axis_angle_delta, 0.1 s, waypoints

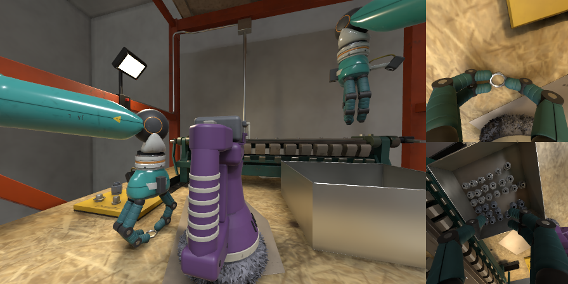R 577 -354 1164, 0 0 -100, -84 54 0, 38, tips 0 -28 146, 12 27 147, -12 27 147. L 504 140 900, 0 2 -100, 84 -54 -1, 20, tips 0 21 129, 12 -16 131, -12 -16 131. Base. Camera 198 1 1105, 100 1 -1, 1 -100 0

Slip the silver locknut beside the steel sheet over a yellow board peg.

right position: 0.1 0.0 -0.1; gripper: 3.8; thumb: 0.0 0.0 0.0; index: 0.0 0.0 0.0; middle: 0.0 0.0 0.0
left position: 0.0 0.0 0.4; rotation: 0.31 0.94 0.15 0.1; gripper: 0.5; thumb: 0.0 -0.4 -0.1; index: 0.0 0.3 -0.1; middle: 0.0 0.2 -0.1
base: 0.0 0.0 0.0
